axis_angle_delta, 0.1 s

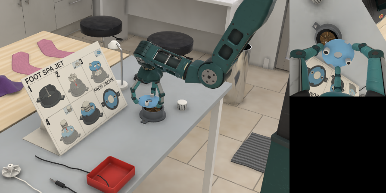R 490 28 102, 0 -1 -100, -46 89 -1, 86, tips 0 -51 153, 45 26 152, -45 26 152. Base. Camera -461 1026 899, 61 -62 -50, -71 -71 2

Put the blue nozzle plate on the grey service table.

position: -1.2 2.6 -0.5; rotation: 0.02 0.02 1.00 9.4; gripper: 7.2; thumb: 0.0 0.6 -0.1; index: -0.6 -0.4 0.0; middle: 0.8 -0.5 -0.1
base: 0.0 0.0 0.0
